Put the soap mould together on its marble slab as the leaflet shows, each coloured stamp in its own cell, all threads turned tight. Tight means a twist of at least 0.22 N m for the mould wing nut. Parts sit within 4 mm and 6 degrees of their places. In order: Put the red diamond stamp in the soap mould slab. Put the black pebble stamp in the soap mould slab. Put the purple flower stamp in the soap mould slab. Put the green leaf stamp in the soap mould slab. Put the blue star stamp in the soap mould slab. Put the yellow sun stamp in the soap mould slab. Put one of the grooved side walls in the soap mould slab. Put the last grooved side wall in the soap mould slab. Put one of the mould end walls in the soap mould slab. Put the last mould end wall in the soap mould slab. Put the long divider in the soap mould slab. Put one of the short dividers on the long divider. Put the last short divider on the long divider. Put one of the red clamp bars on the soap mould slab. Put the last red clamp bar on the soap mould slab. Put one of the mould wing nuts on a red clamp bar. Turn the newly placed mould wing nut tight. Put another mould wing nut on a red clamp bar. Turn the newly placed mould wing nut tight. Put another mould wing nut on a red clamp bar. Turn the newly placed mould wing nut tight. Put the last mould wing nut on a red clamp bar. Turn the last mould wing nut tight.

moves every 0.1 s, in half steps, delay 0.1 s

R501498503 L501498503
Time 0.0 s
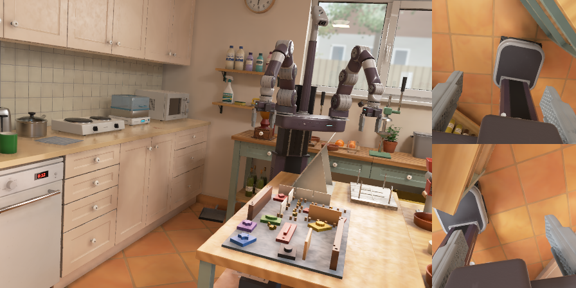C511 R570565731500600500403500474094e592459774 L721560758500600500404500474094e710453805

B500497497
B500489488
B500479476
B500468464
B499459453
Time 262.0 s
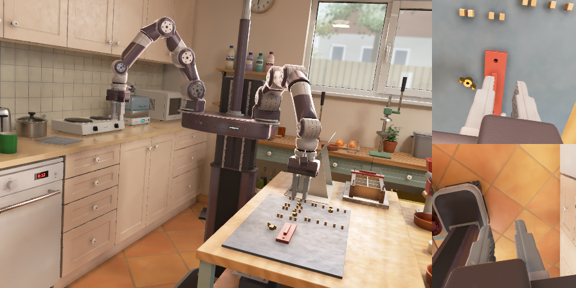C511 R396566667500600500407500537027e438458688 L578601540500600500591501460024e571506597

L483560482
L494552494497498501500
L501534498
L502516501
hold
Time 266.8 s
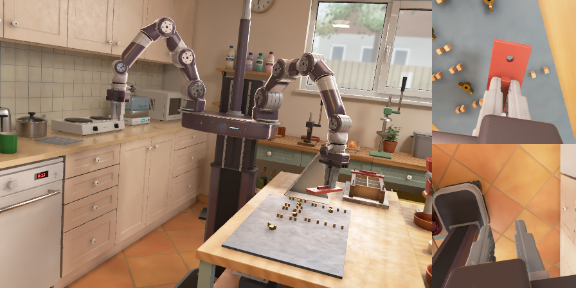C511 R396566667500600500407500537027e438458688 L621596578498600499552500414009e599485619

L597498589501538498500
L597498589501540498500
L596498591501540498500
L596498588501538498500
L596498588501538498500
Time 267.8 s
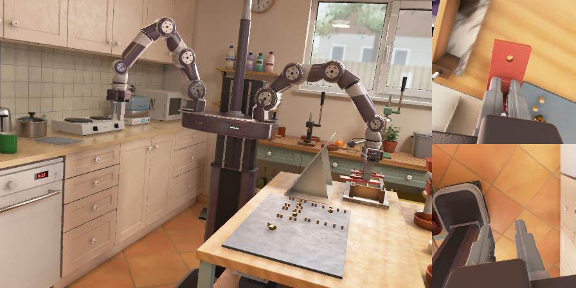C511 R396565667500600500407500537027e438458688 L674596625500600499481499402009e628492647

L566506563501526498500
L542508541501516498500
L521506520501510498500
L507500508
hold
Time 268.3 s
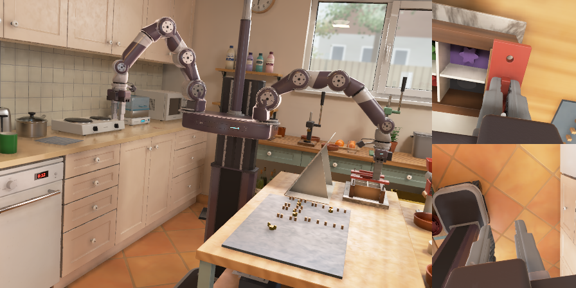C511 R396565667500600500407500537027e438458688 L687598637500600499463499407009e633498652

hold
hold
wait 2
L498498499
L496496498
hold
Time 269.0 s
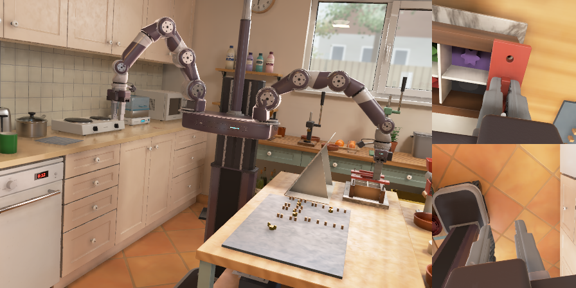C511 R396565667500600500407500537027e438458688 L687599637500600499463499407009e633498652

hold
hold
L498498504
L495502504502498501500
L495504504
L496504503
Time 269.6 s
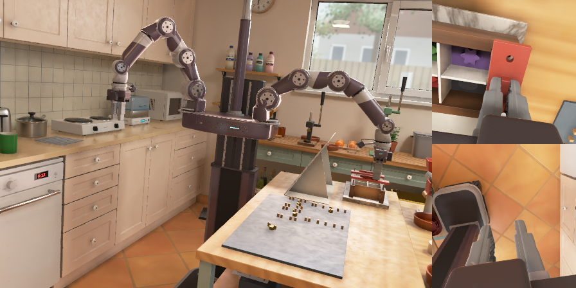C511 R396565667500600500407500537027e438458688 L686599637500600500464500407009e633499652

L497504501
L497504501
L499504502
L499506502
L497508501
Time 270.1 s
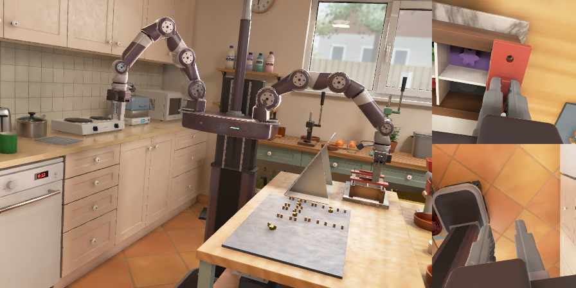C511 R396565667500600500407500537027e438458688 L686601637500600500464500407009e634500652

L497508501
L499506502
L500506500
L498506499
L497508501
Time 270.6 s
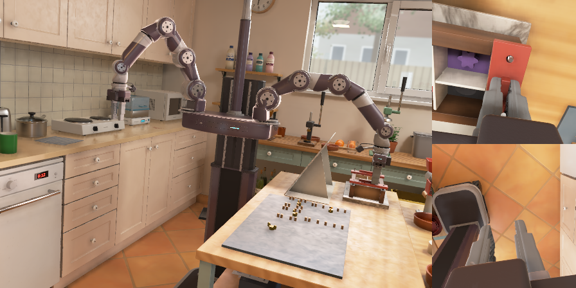C511 R396565667500600500407500537027e438458688 L686604637500600500464500407009e634502652

L497508501
L497508501
L497504501
L497496501
hold
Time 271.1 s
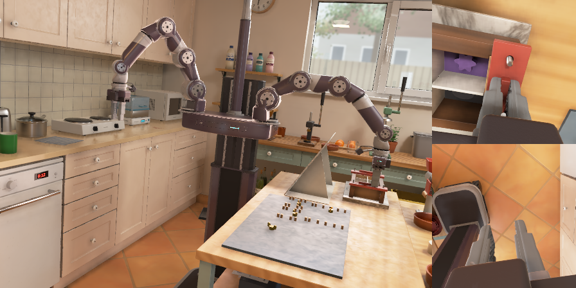C511 R396565667500600500407500537027e438458688 L686606637500600500464500407009e635504651

hold
hold
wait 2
L499498502500500500510
L499498502500500500508
hold
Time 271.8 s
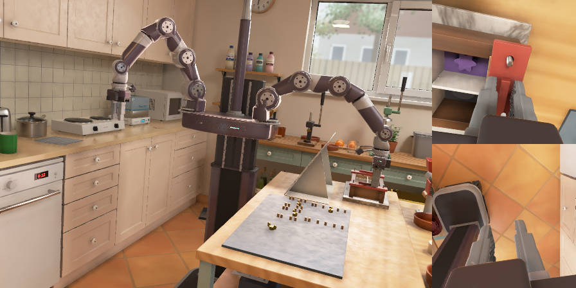C511 R396565667500600500407500537027e438458688 L686606637500600500464500407019e635504651

L496490500
L494478499
L481468485498502499500
L461464467498506499500
L434472446500508500500
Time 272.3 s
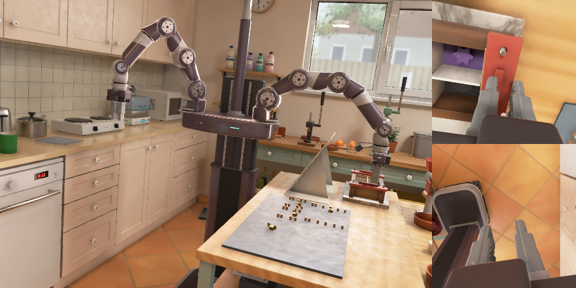C511 R396565667500600500407500537027e438458688 L682601633501600499462499407017e631497650

L414486428499510502500
L402494420499510502500
L400498416499510502500
L399498418499512502500
L401498419499512502500
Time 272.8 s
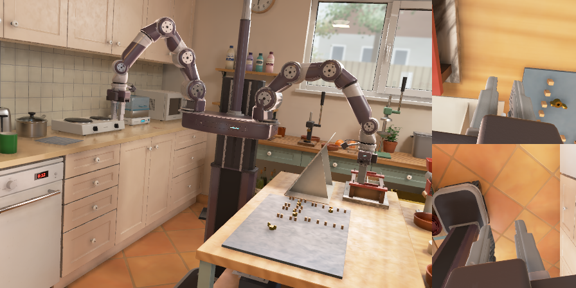C511 R396565667500600500407500537027e438458688 L657599612501600499453500412017e618488637

L401498419499512502500
L398498420501512503500
L397498422501512503500
L398498420499512502500
L398500420498512504500
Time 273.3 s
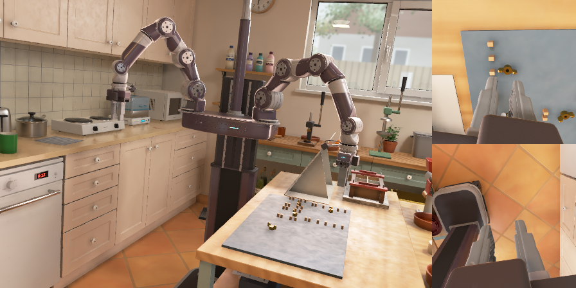C511 R396565667500600500407500537027e438458688 L629598589500600500443500418017e602485622

L399500423498512504500
L399498423497514501500
L398498420497514501500
L397500422499512502500
L396498423499512502500
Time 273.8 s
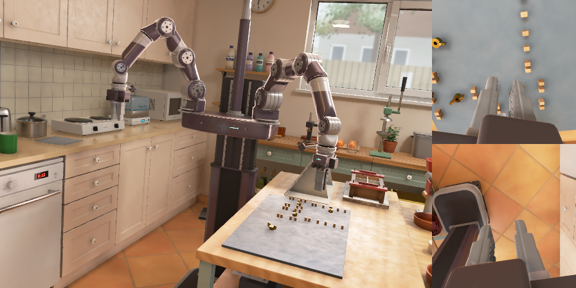C511 R396566667500600500407500537027e438458688 L601598567500600500434500425017e585488610

L396498423497514501500
L398500424497514501500
L396500423499514502500
L395498425499514502500
L406508433497512501500
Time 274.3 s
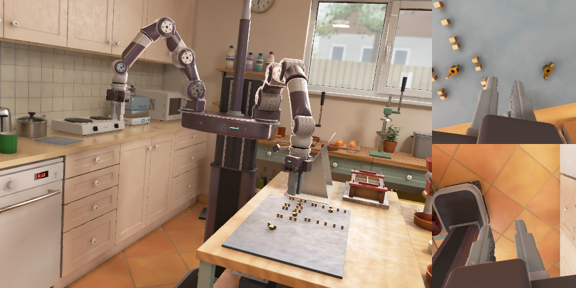C511 R396566667500600500407500537027e438458688 L572598546500600501425500434017e568497600

L422522447497510501500
L448542465
L476560482
L492556493498502504500
L501540498
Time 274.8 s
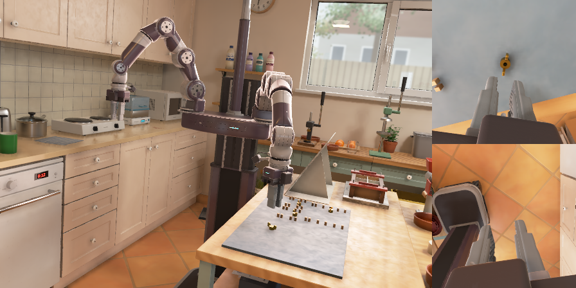C511 R396566667500600500407500537027e438458688 L560610538500600500422500438017e562512595

L502522501
L501508503498500499500
hold
hold
hold
